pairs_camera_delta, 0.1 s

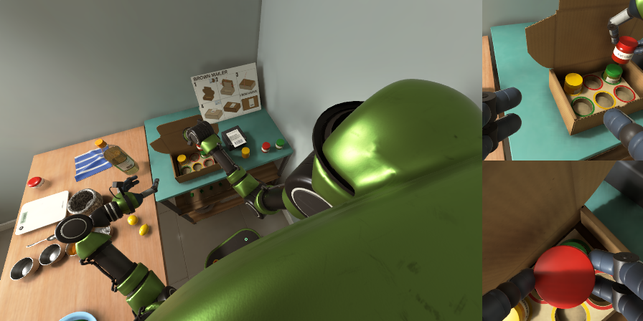R -217 -96 858, 1 13 99, 96 28 -5, 39, tips 0 -28 145, 12 28 147, -12 28 146. L -379 82 649, 3 -50 87, 100 4 -2, 66, tips 0 42 145, 12 -41 146, -12 -41 146. Base. Camera 1654, 0 -50 -87

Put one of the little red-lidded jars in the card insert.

R: position x=-45 y=+21 z=+8 rotation rx=+0.5 ry=+0.1 rz=+1.1 grip=-15 thumb thumb_x=+0 thumb_y=+11 thumb_z=-3 index index_x=+0 index_y=-11 index_z=-2 middle middle_x=+0 middle_y=-10 middle_z=-2 | L: position x=+0 y=+0 z=+0 grip=+1 thumb thumb_x=+0 thumb_y=-1 thumb_z=-1 index index_x=+0 index_y=+0 index_z=+0 middle middle_x=+0 middle_y=+0 middle_z=+0
